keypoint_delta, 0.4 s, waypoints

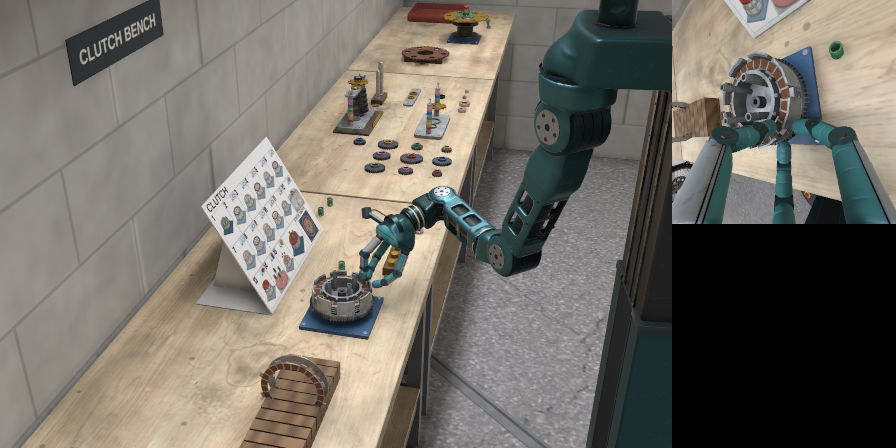R 62 977 1562, -54 79 -30, 69 62 39, 23, tips 0 -19 153, 18 10 152, -17 10 153. Base. Camera 1905, -1 47 88, 100 2 0

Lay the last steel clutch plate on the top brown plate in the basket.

R493464444504509511500501506t500500500i500500500m500500500
